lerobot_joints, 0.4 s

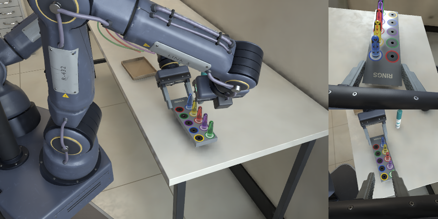R joints 56 -5 2 105 28 75 67, 322 -407 214, 43 47 -77, 74 -68 0, 33. L joints -24 72 12 61 24 60 78, 451 -237 48, -39 -65 -65, -86 52 0, 70. Torso joints 445. Base. Camera -231 -691 651, 63 48 -61, 61 -79 0
{"right_j1.pos": 56.0, "right_j2.pos": -5.1, "right_j3.pos": 1.8, "right_j4.pos": 104.5, "right_j5.pos": 28.4, "right_j6.pos": 75.4, "right_j7.pos": 67.4, "right_grip.pos": 30, "left_j1.pos": -23.8, "left_j2.pos": 71.7, "left_j3.pos": 12.1, "left_j4.pos": 61.4, "left_j5.pos": 23.9, "left_j6.pos": 59.8, "left_j7.pos": 77.7, "left_grip.pos": 63, "t1.pos": 445.0, "forward.pos": 0.0, "left.pos": 0.0, "turn_left.pos": 0.0}

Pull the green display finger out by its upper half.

{"right_j1.pos": 52.7, "right_j2.pos": -1.2, "right_j3.pos": 5.1, "right_j4.pos": 101.0, "right_j5.pos": 27.9, "right_j6.pos": 72.0, "right_j7.pos": 73.2, "right_grip.pos": 30, "left_j1.pos": -25.3, "left_j2.pos": 66.8, "left_j3.pos": 12.5, "left_j4.pos": 60.6, "left_j5.pos": 24.6, "left_j6.pos": 64.1, "left_j7.pos": 81.6, "left_grip.pos": 54, "t1.pos": 445.1, "forward.pos": -0.2, "left.pos": 0.2, "turn_left.pos": 0.0}
